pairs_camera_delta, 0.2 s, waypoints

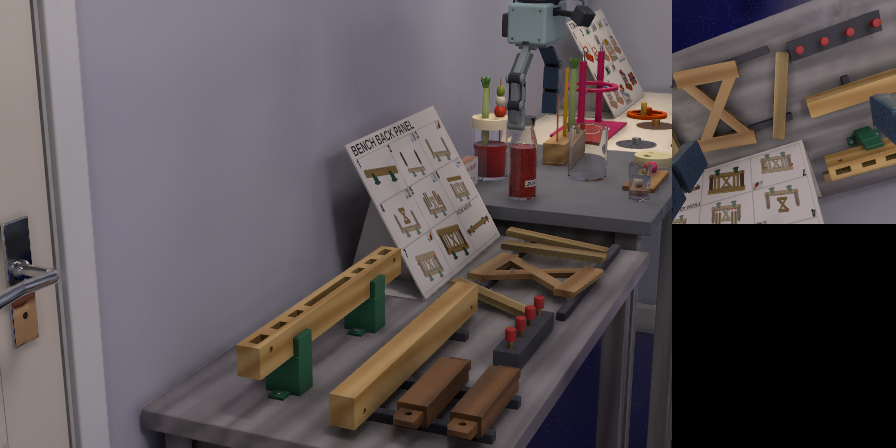R 306 -159 1734, 1 96 28, -50 25 -83, 138. Base. Camera 1419, -2 -96 -28

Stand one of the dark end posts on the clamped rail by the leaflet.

position x=-2 y=+1 z=+1 rotation rx=-0.1 ry=+0.1 rz=-0.2 | base forward=+21 left=+4 turn_left=+0.0
